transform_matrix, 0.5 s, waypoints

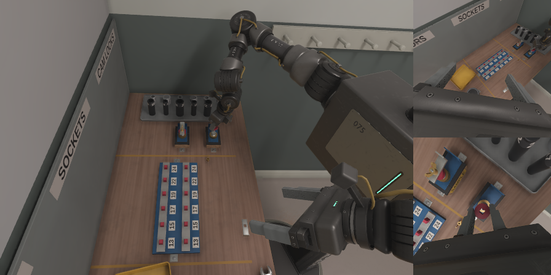R 314 -497 109, 13 -23 -96, -86 -52 0, 32. L 473 63 515, 47 -63 -63, -88 -40 -26, 110. Base. Camera 689 191 935, -29 -58 -76, -93 36 7
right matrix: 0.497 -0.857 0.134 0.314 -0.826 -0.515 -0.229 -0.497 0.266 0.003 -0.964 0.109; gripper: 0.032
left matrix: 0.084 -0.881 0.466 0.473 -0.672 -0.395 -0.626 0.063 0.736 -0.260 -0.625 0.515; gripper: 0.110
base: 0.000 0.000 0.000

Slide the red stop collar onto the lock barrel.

right matrix: 0.497 -0.857 0.135 0.312 -0.826 -0.515 -0.229 -0.498 0.266 0.003 -0.964 0.099; gripper: 0.000
left matrix: 0.084 -0.881 0.466 0.472 -0.672 -0.395 -0.626 0.062 0.736 -0.261 -0.625 0.515
